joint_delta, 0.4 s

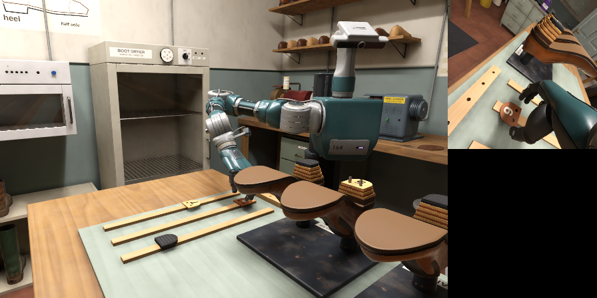R joints 79 127 -87 134 114 -49 -40, 267 -361 873, 1 0 -100, 81 59 1, 56, tips 15 11 125, 23 82 125, 6 83 125, -10 40 66, -21 39 59. Torso joints 581. Base. Camera 1098 -396 1208, -97 -2 -23, -3 100 1

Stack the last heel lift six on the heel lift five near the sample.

R501499495500495503501499t500500500i500500500m500499500r500500500l499500499 B500500500
